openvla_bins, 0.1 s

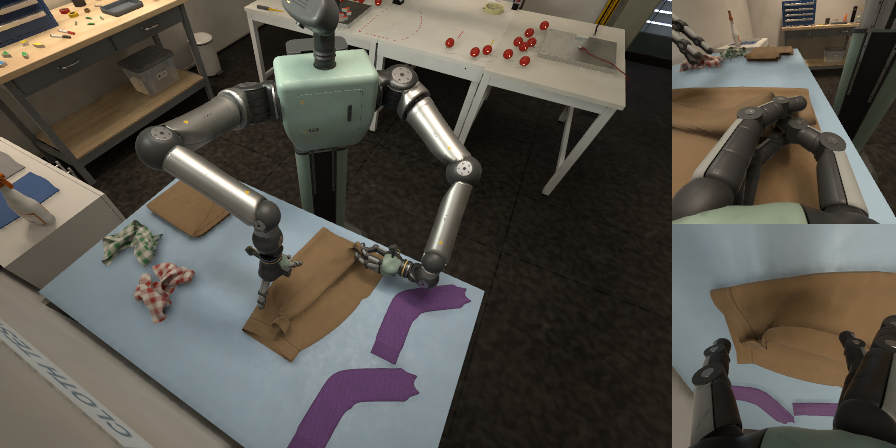R -185 190 983, -5 66 75, 48 -64 60, 126, tips 0 -74 145, 23 102 129, 0 73 147, -23 102 130. L 90 98 1113, -86 -31 40, 50 -61 62, 0, tips 0 0 140, 23 14 139, 0 -13 150, -23 12 140. Base. Camera 1824, 0 -60 -80

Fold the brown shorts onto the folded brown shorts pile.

128 130 127 129 122 120 229 128 131 128 128 128 128 128 125 128 128 128 128 128 128 128 128 128 128 0 128 128 128 128 128 128 128 128 128 128 128 128 128 128 128
